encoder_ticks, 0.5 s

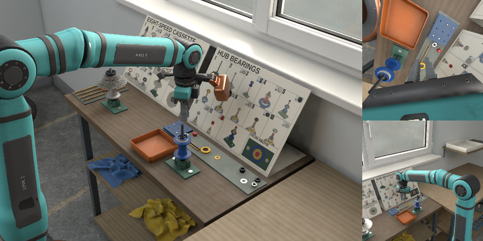R joints -6 0 108 0 72 55, 639 58 126, 0 0 -100, 75 66 0, 14. Camera -57 -912 873, 48 69 -54, 82 -58 0
1981,2045,3276,2045,2871,2673,14

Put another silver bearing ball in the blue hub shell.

1893,2101,3276,2046,2813,3355,14
